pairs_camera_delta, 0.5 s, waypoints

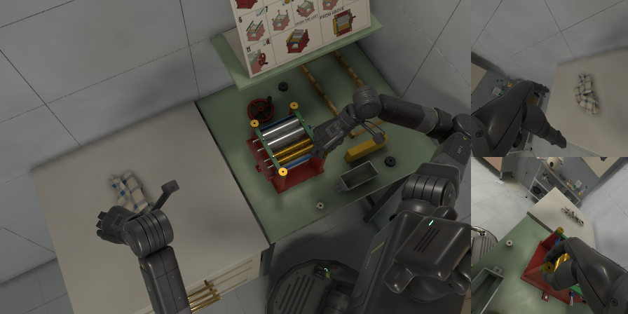R 278 -14 1298, 3 41 91, -90 41 -16, 16, tips 13 31 124, 24 60 125, 7 64 125, -10 43 56, -22 42 51. L -238 166 968, 3 42 91, 89 40 -22, 96, tips 15 12 123, 21 -106 124, 4 -106 125, -13 -107 122, -28 -104 102. Base. Camera 1329, -3 -42 -91

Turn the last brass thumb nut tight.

R: position x=+0 y=-1 z=+0 rotation rx=+0.1 ry=+0.0 rz=-0.2 grip=+7 thumb thumb_x=-1 thumb_y=-4 thumb_z=-1 index index_x=+0 index_y=+4 index_z=+0 middle middle_x=-1 middle_y=+4 middle_z=+0 ring ring_x=+0 ring_y=+0 ring_z=+0 little little_x=+0 little_y=+0 little_z=+0 | L: position x=+0 y=+0 z=+0 thumb thumb_x=+0 thumb_y=+0 thumb_z=+0 | base forward=+0 left=+0 turn_left=+0.0
